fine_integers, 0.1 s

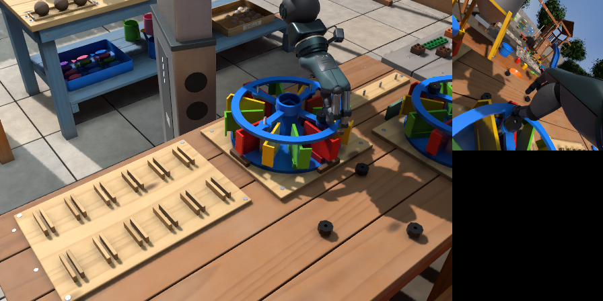R 75 -530 118, 0 -26 -97, -1 -97 26, 22, tips 23 23 124, 15 77 125, 6 43 74. Base. Camera -366 -1194 680, 24 73 -64, 95 -31 0
7533,-52962,11752,28768,-90,62,2197,2264,2323,12429,1547,7707,12524,631,4333,7385,0,0,0

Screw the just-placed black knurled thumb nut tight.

6537,-51807,11540,28769,-268,20,2628,1164,1823,12429,1589,7726,12515,633,4358,7370,-22,0,-11
